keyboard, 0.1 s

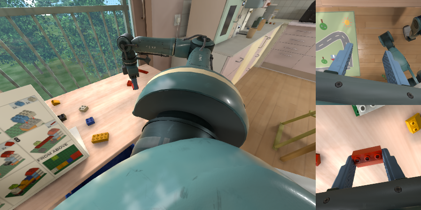R -129 336 497, 1 100 0, 37 0 -93, 46. L -404 218 -140, 0 100 0, 87 0 50, 54. Base. Head -71 45. Camera 439, 0 71 71, 100 0 0

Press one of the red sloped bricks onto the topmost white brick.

R> d19 r3 w1 q2 x10
